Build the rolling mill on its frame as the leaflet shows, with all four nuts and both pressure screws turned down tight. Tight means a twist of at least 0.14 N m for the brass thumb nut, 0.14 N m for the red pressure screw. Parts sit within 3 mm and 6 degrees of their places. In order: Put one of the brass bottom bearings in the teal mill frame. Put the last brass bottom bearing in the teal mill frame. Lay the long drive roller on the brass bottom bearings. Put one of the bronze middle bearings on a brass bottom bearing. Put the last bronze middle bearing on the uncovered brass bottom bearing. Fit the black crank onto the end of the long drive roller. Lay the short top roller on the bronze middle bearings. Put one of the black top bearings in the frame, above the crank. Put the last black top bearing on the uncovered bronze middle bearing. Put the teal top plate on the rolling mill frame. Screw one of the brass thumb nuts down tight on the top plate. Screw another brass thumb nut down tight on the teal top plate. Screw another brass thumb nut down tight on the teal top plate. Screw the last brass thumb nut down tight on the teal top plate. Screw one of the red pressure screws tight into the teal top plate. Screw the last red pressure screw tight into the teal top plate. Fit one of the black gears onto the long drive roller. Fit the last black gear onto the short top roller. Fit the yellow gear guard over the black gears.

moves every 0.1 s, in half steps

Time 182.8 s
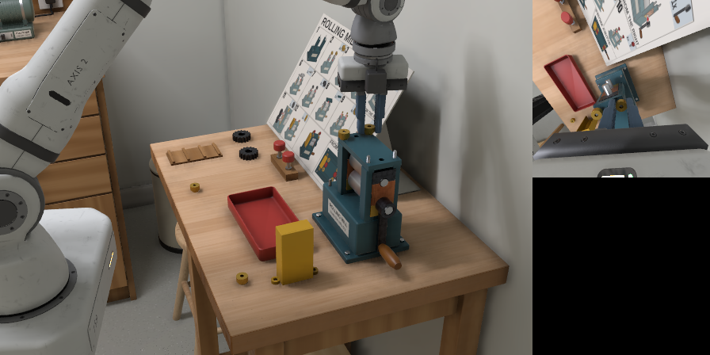C528 R543620516501600500600499492019e464532476

R500498500500628500500
R500500500500628500500
R500500500500628500500
R498500499500628500500
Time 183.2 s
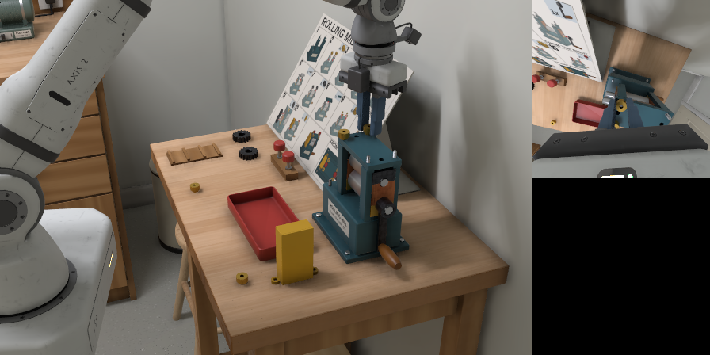C528 R543620516501600500556500417019e464532476

R498500499500628500500
R498498499500628500500
R497498500500628500500
R499498502500628500500
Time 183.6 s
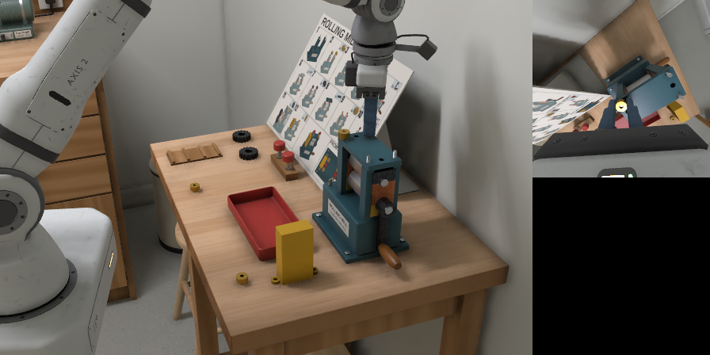C528 R543620515501600500470500405019e464532476

R499500502500626500500
R499500502500626500500
R499498502500628500500
R499498502500628500500
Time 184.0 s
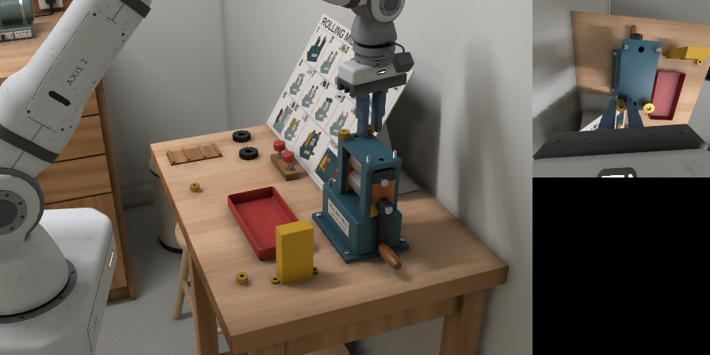C528 R543620515501600500407501463019e464532476

R499498502500628500500
R499498502500628500500
R500500503500628500500
R500500503500612500510
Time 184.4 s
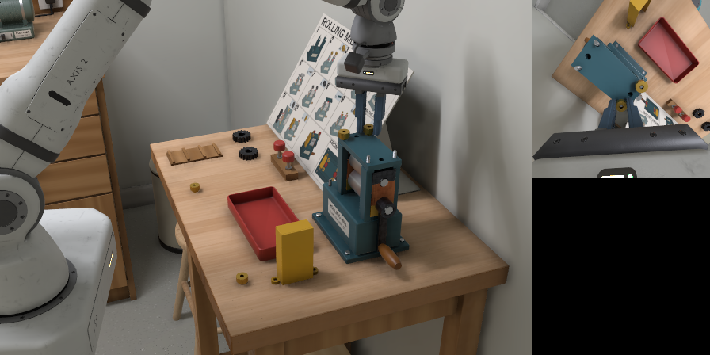C528 R543620515501600500413501550019e464532476

R500498503500530500508
R500498503501438498500
R500500500500384500500
R500500497500374500500
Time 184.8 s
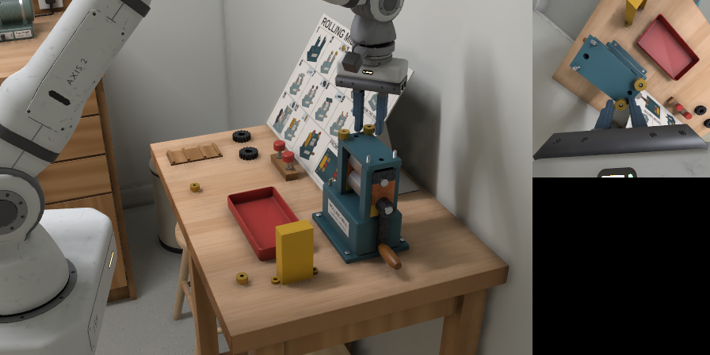C528 R543620516501600500410501543027e464532476

R500500500500374500500
R500500500500374500500
R498498499500374500500
R500500500500374500500
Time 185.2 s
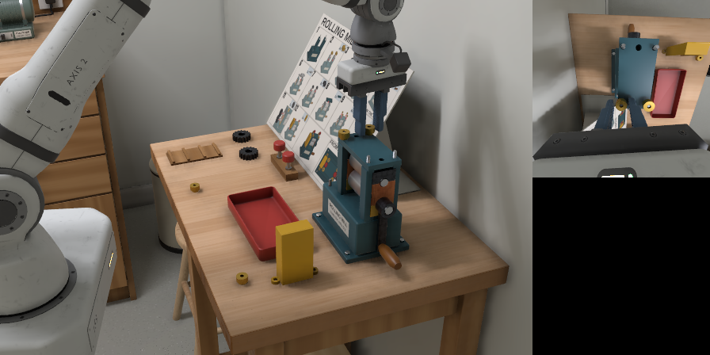C528 R543620516501600500415501447027e464532476

R500500500500374500500
R500500500500374500500
R500500500498374499500
R500500500498374499500
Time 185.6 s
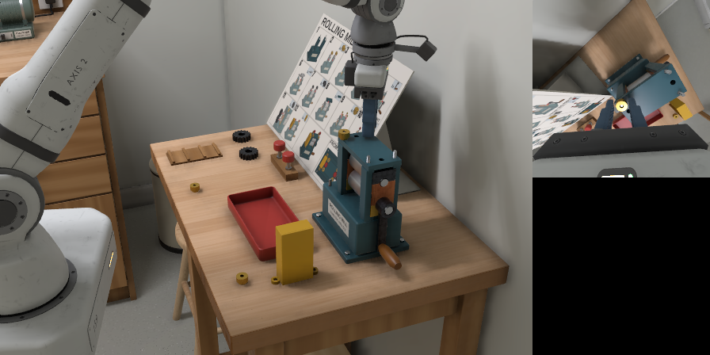C528 R543620516501600501487501401027e464532476

R500498500500374500500
R500498500500374500500
R498500499500374500500
R498500499498372499500
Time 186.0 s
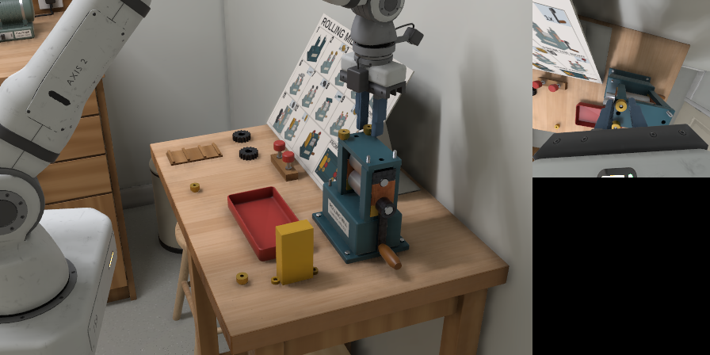C528 R543620516501600501560500420027e464532476

R500500500498372499500
R500500500500374500500
R499500502499374502500
R500498500500374500500
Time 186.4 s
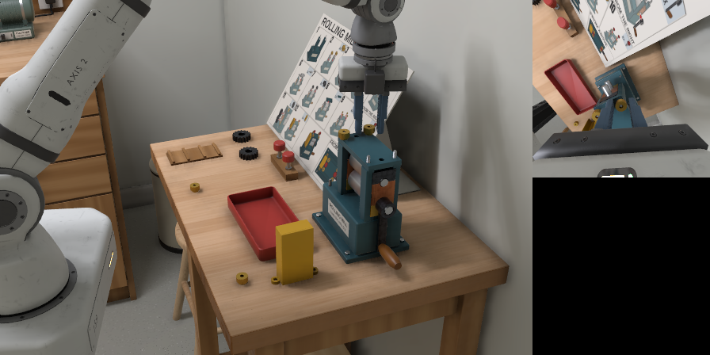C528 R543620516501600501600499507027e464532476

R500498500498374499500
R500500500500374500500
R499500502500374500500
R500500500500374500474
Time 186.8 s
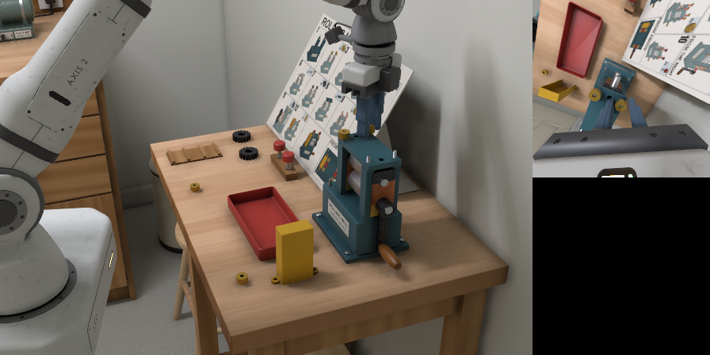C528 R543620516500600500558500581027e464532476

R498498499501374498500
R498498499500390500500
R502500501500472500500
R502500501500562500500
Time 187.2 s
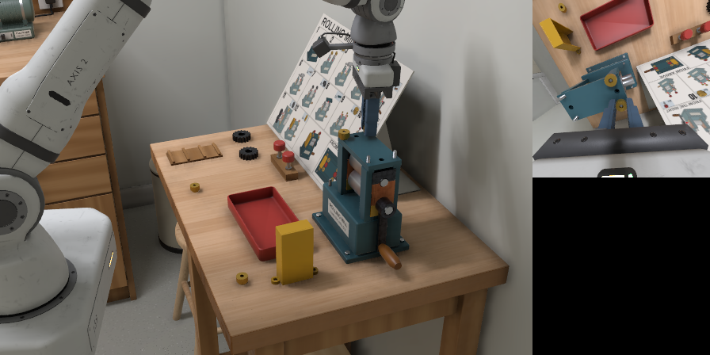C528 R543620515500600500498500600018e464532476

R502500501501614498500
R502500501501626498500
R502500501501628498500
R502500501500628500500
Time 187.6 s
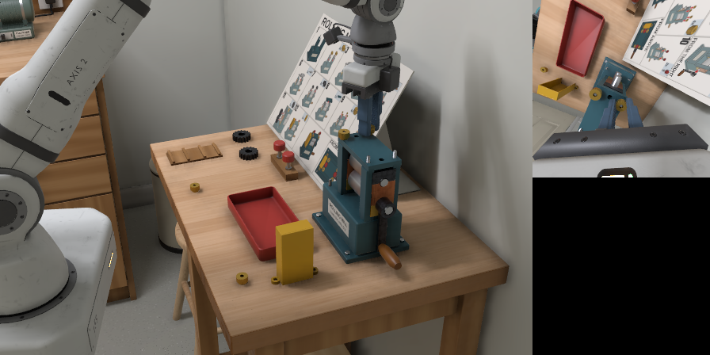C528 R543620516501600500573499569018e464532476

R500500500500626500500
R500500500500626500500
R500500500500626500500
R500500500500626500500
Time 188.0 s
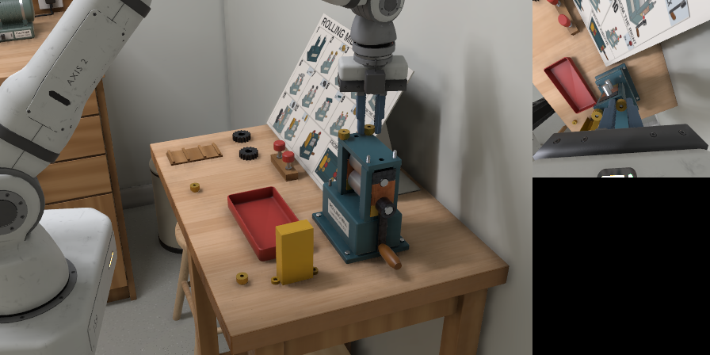C528 R543620516501600500599499487018e464532476

R500500500500626500500
R500500500500628500500
R500500500500628500500
R500500500500626500500
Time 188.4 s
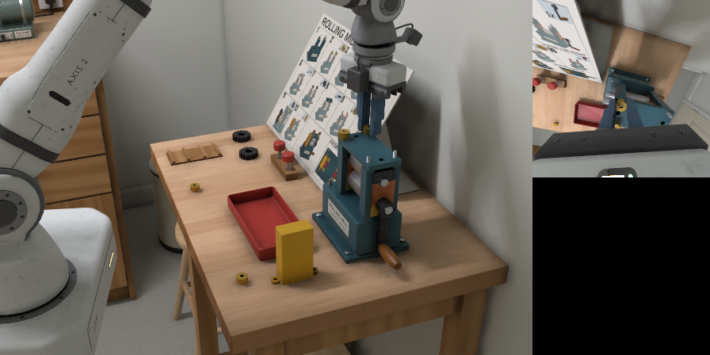C528 R543620516501600500553500415018e464532476

R500500500500626500500
R500500500500626500500
R500498500500626500500
R499498502500626500500
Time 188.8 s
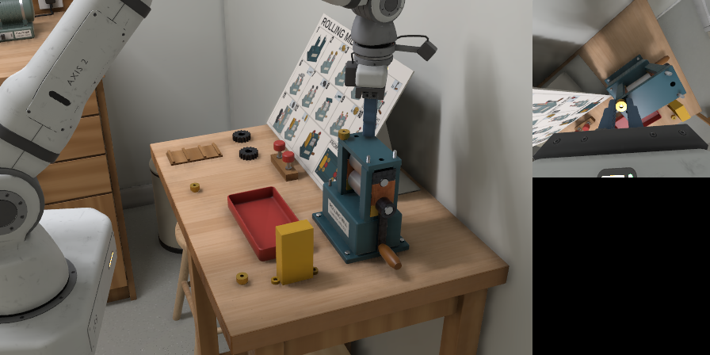C528 R543620515501600500468500405018e464532476

R499498502500626500500
R499498502500626500500
R499498502500628500500
R500500500500494500500
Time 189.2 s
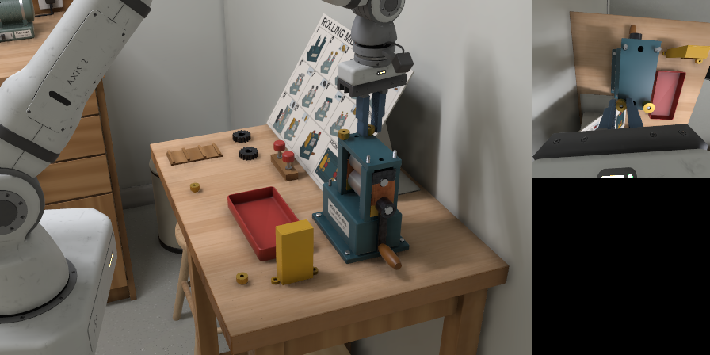C528 R543620515500600500407500464019e464532476

R500500500500444500500
hold
hold
hold
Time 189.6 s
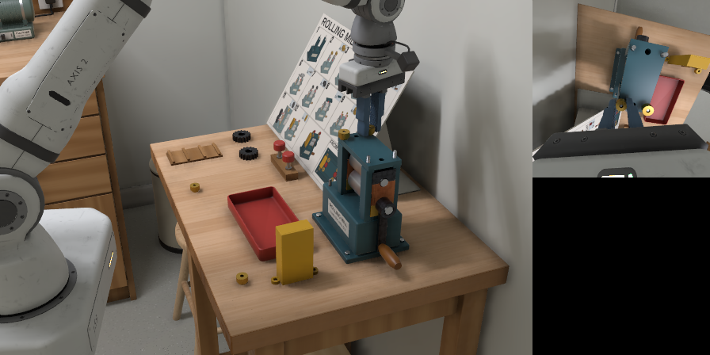C528 R543620515501600500418501443018e464532476

R500500500500520500500
R500500500500542500500
R500500500500552500500
R500500500500548500500
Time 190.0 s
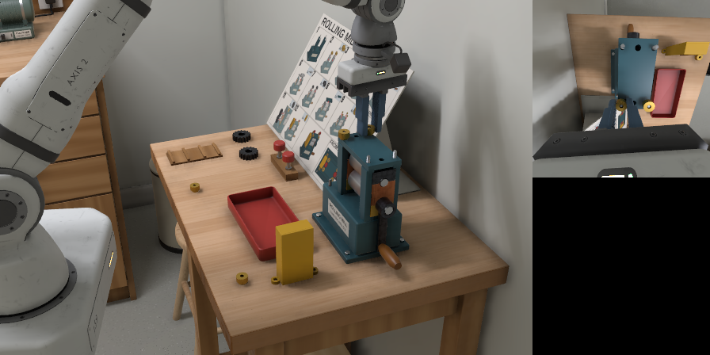C528 R543620515500600500408500462019e464532476

R500500500500538500500
R500500500500526500500
R500500500500514500500
hold
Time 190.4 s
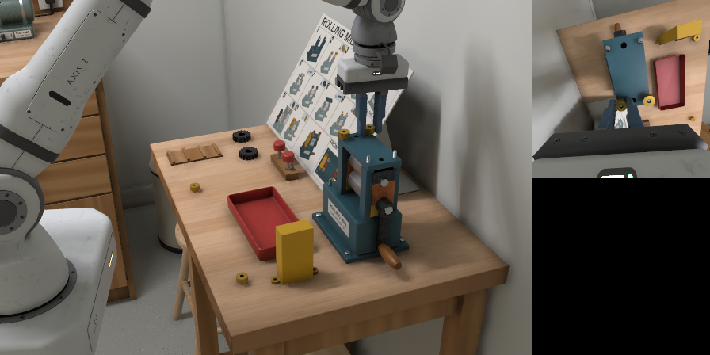C528 R543620515500600500402500480019e464532476

hold
R500500500500502500510
hold
hold
R500500500500500500500
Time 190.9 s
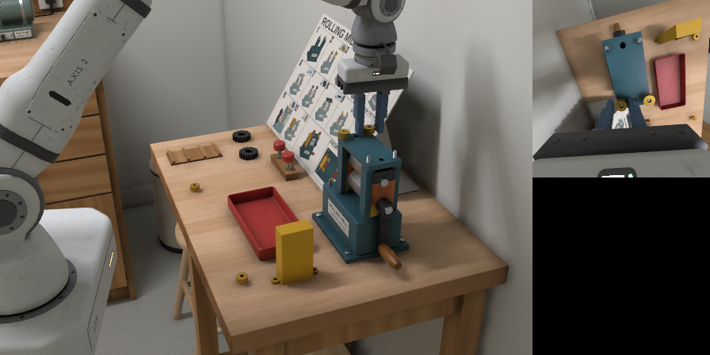C528 R543620515500600500402500481029e464532476

hold
hold
R500482500
R496468502
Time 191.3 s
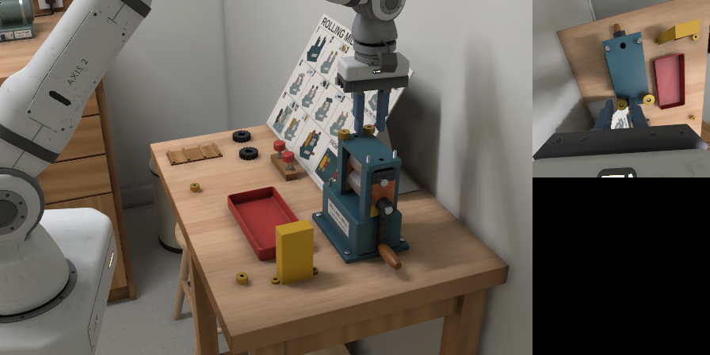C528 R543618515500600500402500481029e464532476

R487464510500496500500
R471476521500492500503
R452496536500478500500
R433516547500462500504
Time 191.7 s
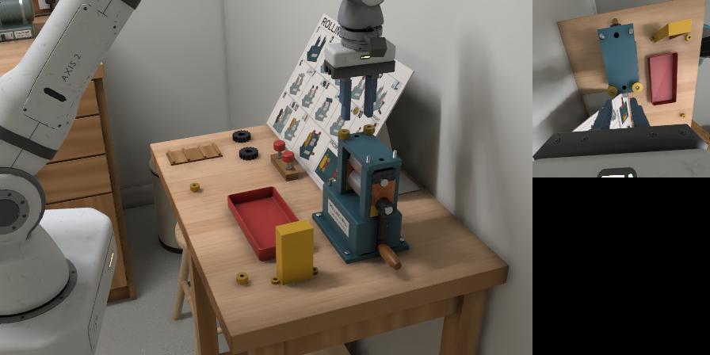C528 R536615521501600500404501471033e460529477

R417534552500438500500
R410544554500418500500
R407550552500404500500
R405550550500400500504
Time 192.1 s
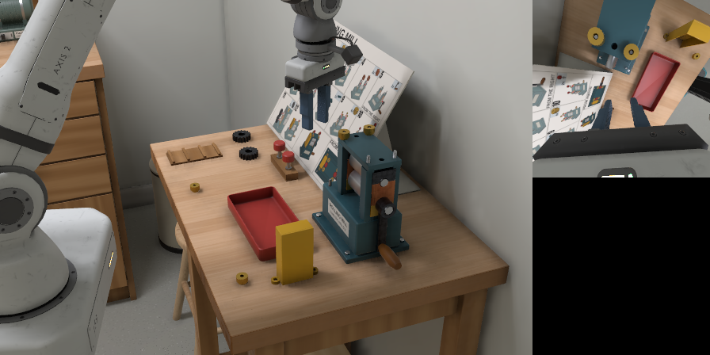C528 R518624531501600500436501423037e452526481

R404550545500400500500
R401550542502400501500
R401548540500400503500
R401548537499400502500
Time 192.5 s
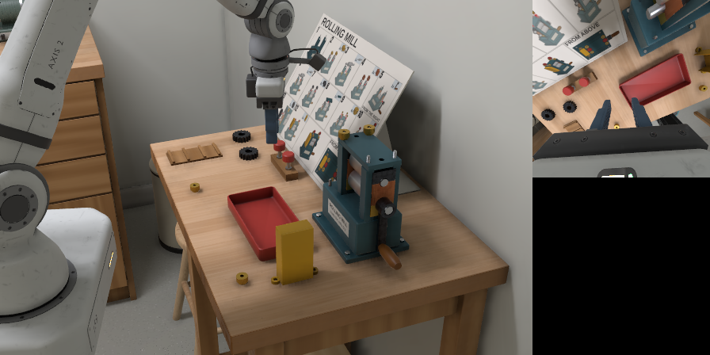C528 R498634540501600500502500400037e445524485

R399548536500400500500
R399550533500400500500
R398550530500402500500
R400552528500404500500
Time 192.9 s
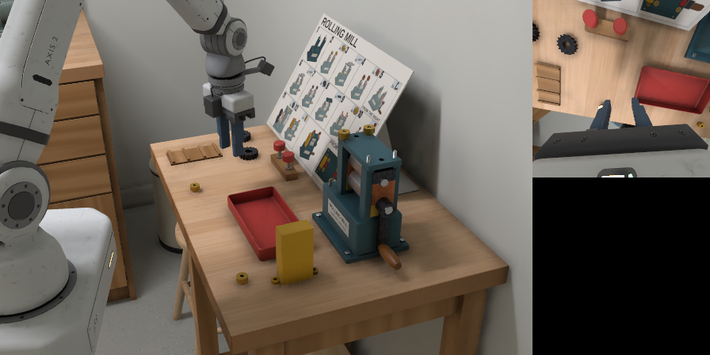C528 R477645546502600500565499424037e438523490

R403554524502418501500
R412556518500436503500
R432556513499460502500
R455554508500480500500
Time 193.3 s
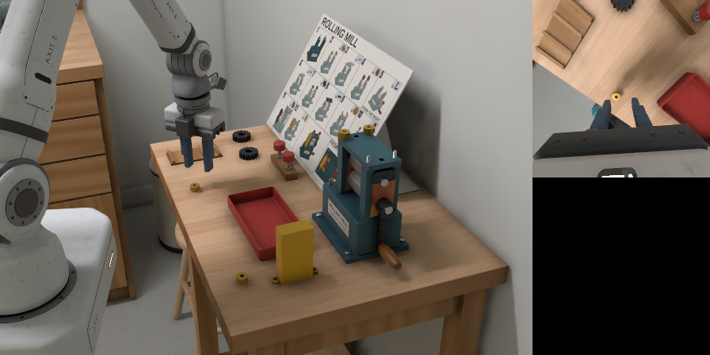C528 R461656550501600500590499456037e433526497

R478546503
R494532501502498501500
R500516500
R500506500
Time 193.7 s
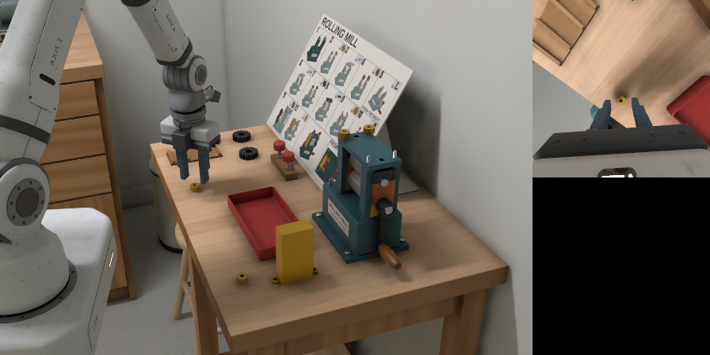C528 R460662550501600501591500458037e434529502

hold
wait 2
R498510499
R498522499
R498528499
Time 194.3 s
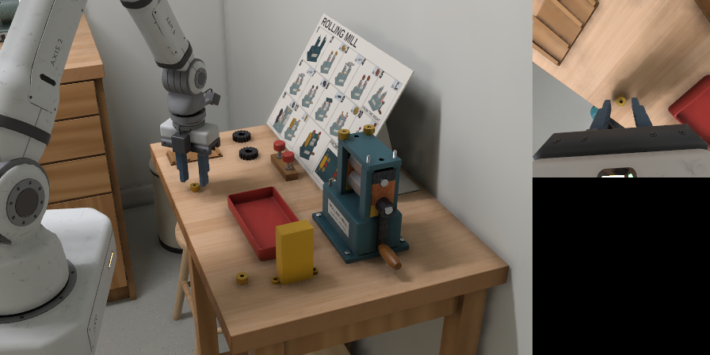C528 R459664550501600501591500458037e434530503

R500524500
R500514500
hold
hold
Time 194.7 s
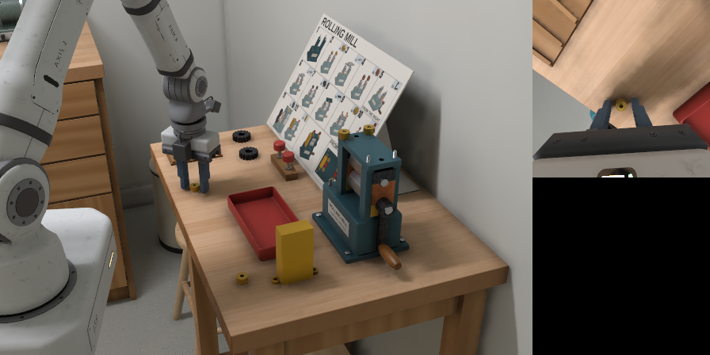C528 R459668550501600501591500458037e435532505

R500498500500500500463
hold
R500500500
hold
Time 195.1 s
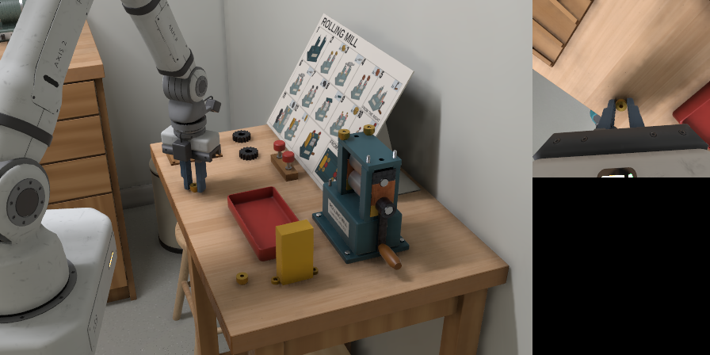C528 R460668550501600501591500458019e435532505

hold
hold
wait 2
R500484500
R502466497
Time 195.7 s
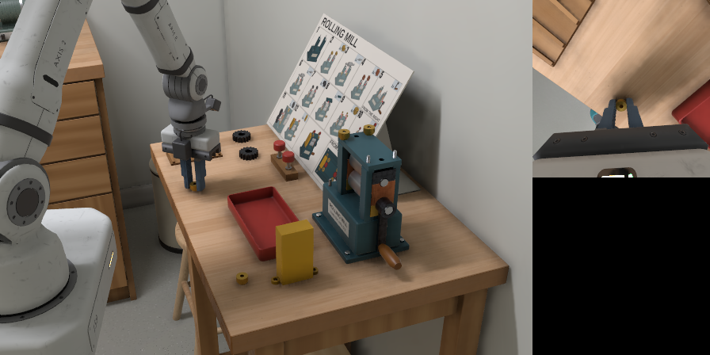C528 R460666550501600501591500458019e435531504

R515446487500496500500
R532438472500490500500
R553434455500478500500
R568436442500464500500
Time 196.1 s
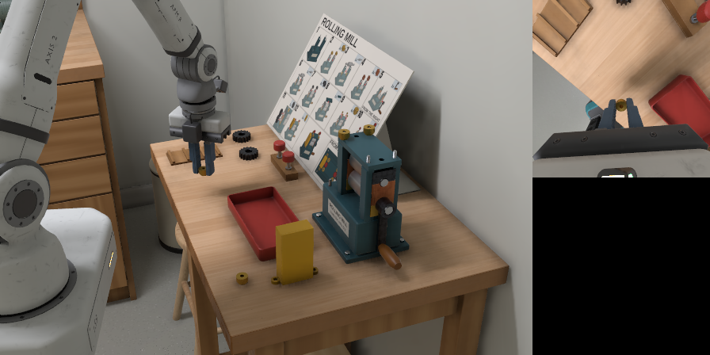C528 R465655545501600501594500465019e435525495

R576442435499450502500
R580446433497440500500
R583448433498436499500
R583446433498434499500
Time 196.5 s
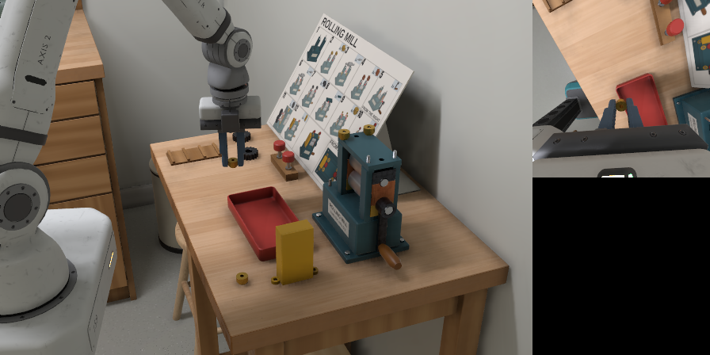C528 R483642530500600501600500509019e438520483

R583448433498434499500
R584448434498434499500
R584448434500434500500
R584446434500434500500
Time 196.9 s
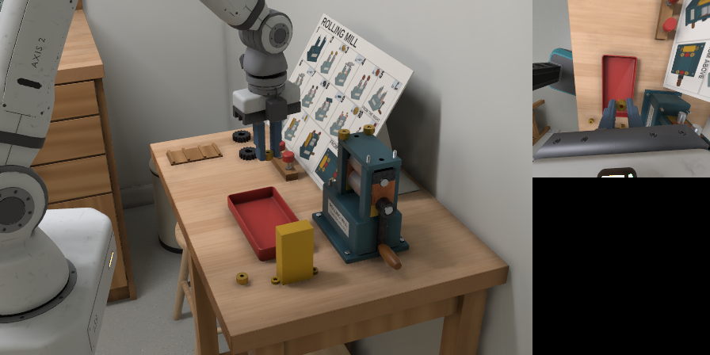C528 R500632516500600501585500552019e440518473

R583446435500434500500
R583444438498434499500
R583444438498434499500
R585444439500436500500
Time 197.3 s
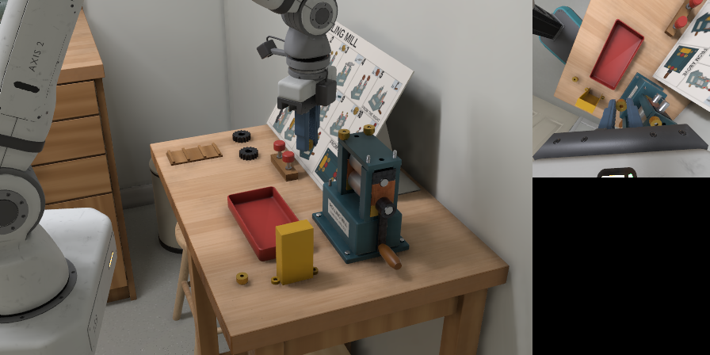C528 R515621505500600500558500582019e444517467

R584446441501440498500
R583448445501448498500
R574456451498464499500
R563472458498478499500
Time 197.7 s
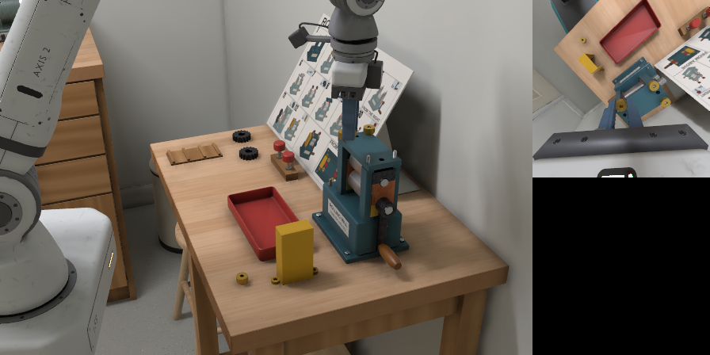C528 R532611494500600500526500597019e451520463

R546498470500488500500
R530518480500494500500
R515528491
R504526498
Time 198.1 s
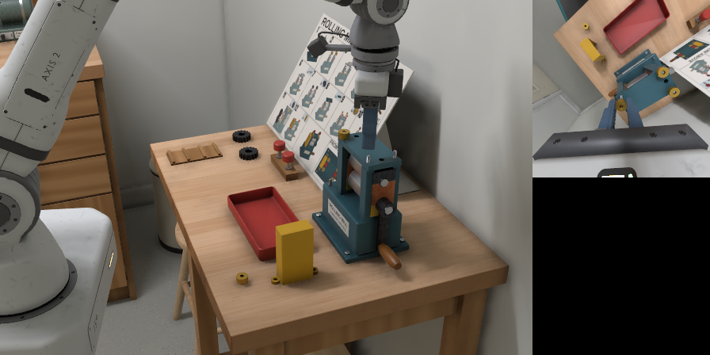C528 R539613489500600500520500598019e456523463

R499516502
hold
R500500500
hold
hold
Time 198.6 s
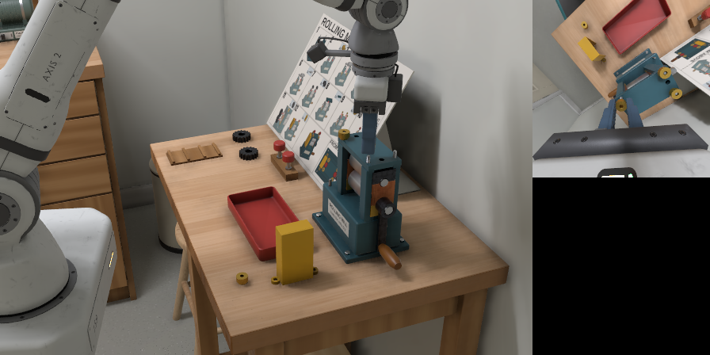C528 R539615489500600500520500598019e457523463

R500502500
R500506500501500498500
R500510500
R498510499
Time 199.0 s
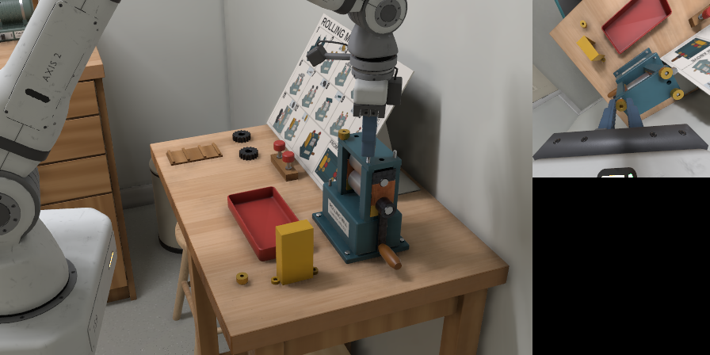C528 R539616489501600500520499598019e457523463

R500508500
R500508500
R500510500
R500512500
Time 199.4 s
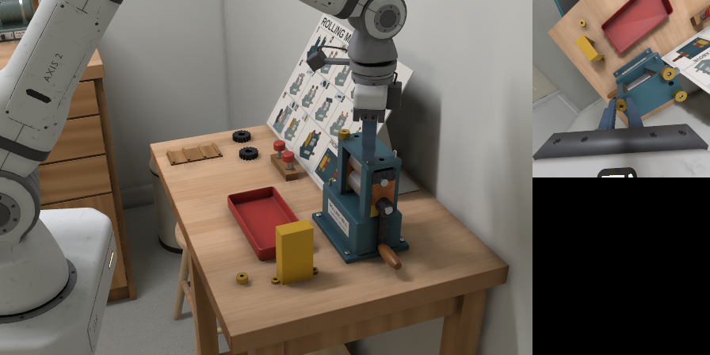C528 R539618489501600500520499598019e457523463

R500508500
hold
hold
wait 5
R500500500500546500500
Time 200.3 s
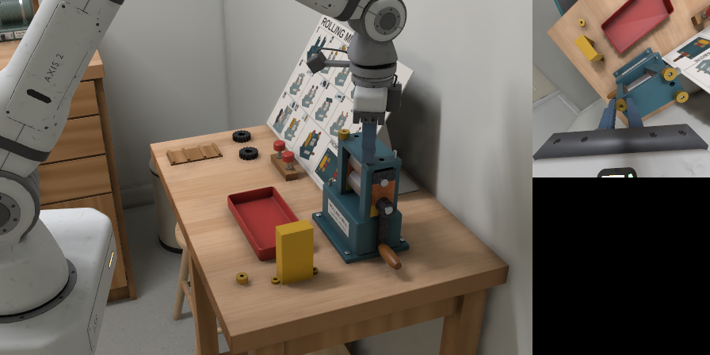C528 R539619489501600500522499598019e458524463

R500500500500594500500
R500500500500620500500
R501500498500622500500
R501500498500622500500
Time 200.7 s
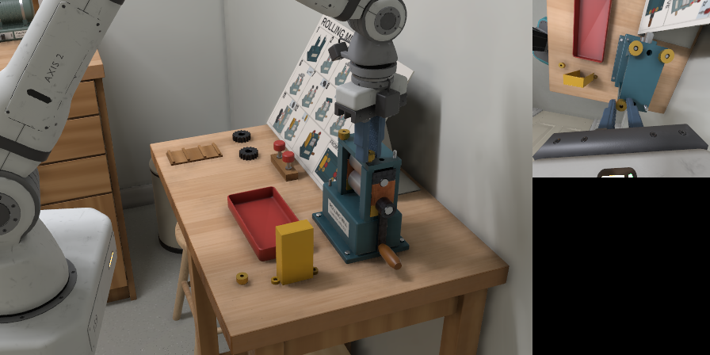C528 R539619489501600500586499550019e458524463

R501500498500622500500
R501500498500622500500
R500500497500622500500
R500500497500622500500
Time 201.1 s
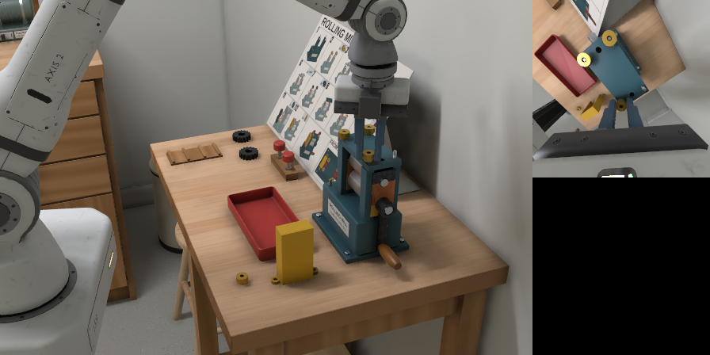C528 R539619489501600500595499468019e458524463

R500500497500622500500
R500500497500620500500
R500500497500620500500
R500500497500622500500
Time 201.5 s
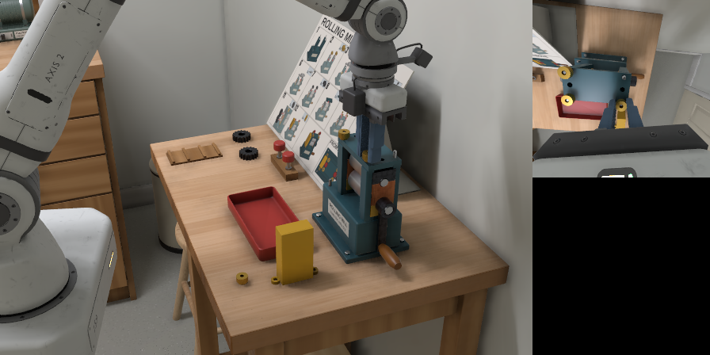C528 R539619489501600500539500408019e458524463

R498500499500622500500
R498500499500622500500
R498500499500622500500
R498500499500622500500
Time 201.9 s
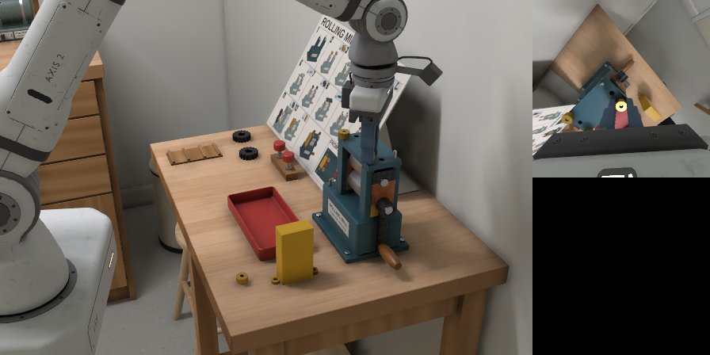C528 R539619489501600500456500410019e458524463

R498500499500622500500
R498500499500622500500
R498500499500622500500
R498500499501622498500
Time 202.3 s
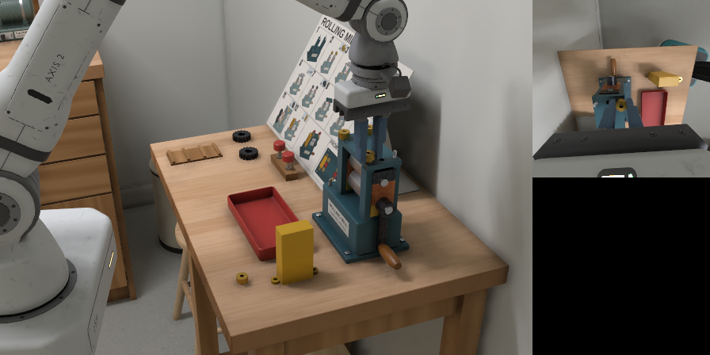C528 R539619489500600500403500474019e458524463

R500500500500622500500
R500500500500620500500
R500500500500620500500
R500500500500622500500
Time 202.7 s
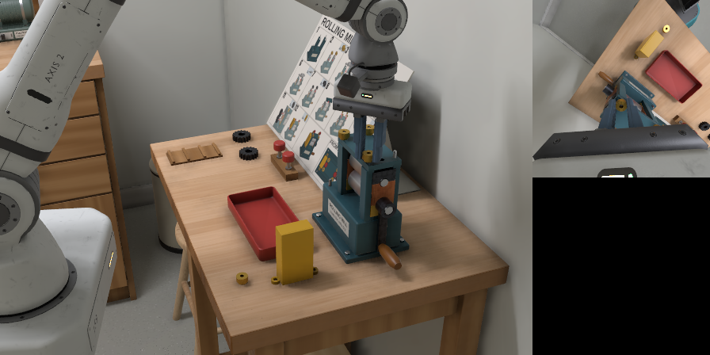C528 R539619489500600500416500555018e458524463

R500500500500606500510
R500500500498526499508
R500500500498436499500
R500500500500384500500
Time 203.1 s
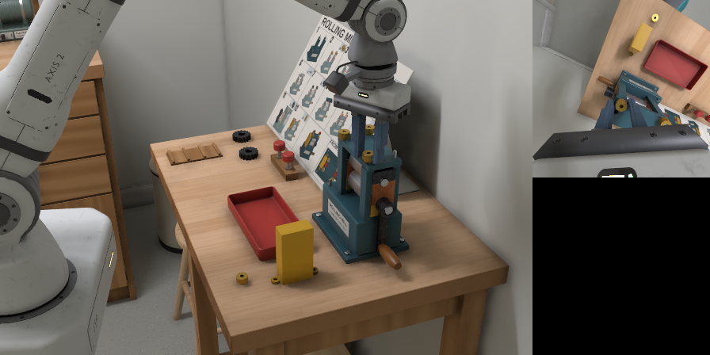C528 R539619489501600500417501556026e458524464

R500498500500372500500
R500498500500372500500
R500500500500372500500
R498500499500372500500
